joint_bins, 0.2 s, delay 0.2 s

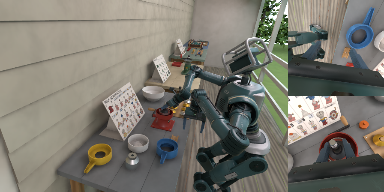R joints 104 6 -107 100 -122 89 112, 513 5 870, 69 -20 -70, -25 -97 2, 38. L joints 97 84 -74 139 108 -104 -31, 273 302 922, 1 -1 -100, 100 2 1, 85. Torso joints 261. Base. Camera 245 1236 1497, 30 -86 -40, -94 -35 4

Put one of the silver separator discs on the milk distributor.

137 135 140 131 142 133 118 178 128 128 128 128 128 128 128 196 128 128 128 128
